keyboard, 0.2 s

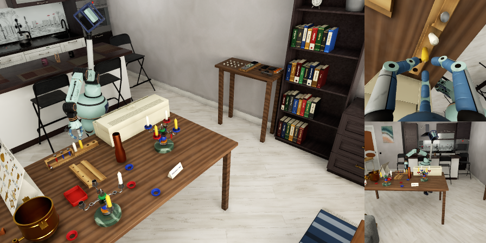R -844 1099 1658, 0 100 -1, -65 0 76, 30, tips 0 -23 147, 20 12 146, -20 12 147. Base. Camera 1230, -3 52 85, 100 6 0

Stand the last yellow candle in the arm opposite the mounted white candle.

> d1 f13 s2
